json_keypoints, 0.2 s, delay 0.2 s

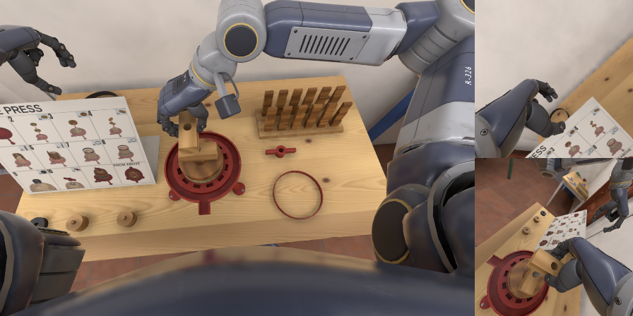R 351 80 295, 0 0 -100, -2 100 0, 32, tips 15 24 124, 24 71 125, 6 72 125, -10 42 56, -22 42 51. L 470 340 354, 17 -4 -98, -96 21 -18, 52, tips 15 -13 124, 24 -80 126, 6 -80 125, -10 -40 66, -21 -39 60. Base. Head -5 65. Camera 94 -4 679, 42 -4 -91, -9 -100 0
{"right": {"points": [350.7, 80.3, 415.0, 351.3, 54.3, 295.0, 350.3, 106.5, 295.0], "thumb": [15.1, 24.4, 124.1], "index": [23.8, 71.4, 125.4], "middle": [5.7, 71.6, 125.0], "ring": [-10.4, 42.2, 56.1], "little": [-22.1, 42.1, 50.6]}, "left": {"points": [449.8, 344.2, 472.3, 435.7, 347.4, 347.8, 505.0, 332.4, 360.4], "thumb": [15.1, -13.0, 124.3], "index": [24.1, -80.0, 125.7], "middle": [6.4, -80.0, 125.0], "ring": [-9.9, -40.2, 66.2], "little": [-21.1, -38.8, 59.8]}, "base": [0.0, 0.0, 0.000], "head": [-0.089, 1.135]}

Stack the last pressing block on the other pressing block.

{"right": {"points": [351.8, 78.6, 408.7, 352.1, 60.2, 288.7, 351.4, 97.5, 288.8], "thumb": [17.8, 51.0, 115.1], "index": [22.4, 57.3, 122.1], "middle": [5.3, 58.4, 120.7], "ring": [-10.6, 42.4, 56.0], "little": [-21.7, 42.1, 50.4]}, "left": {"points": [449.6, 344.0, 472.2, 435.4, 347.2, 347.7, 504.9, 332.1, 360.3], "thumb": [15.0, -13.1, 124.4], "index": [24.1, -80.1, 125.6], "middle": [6.3, -79.7, 125.0], "ring": [-9.9, -40.2, 65.6], "little": [-20.9, -38.7, 59.8]}}
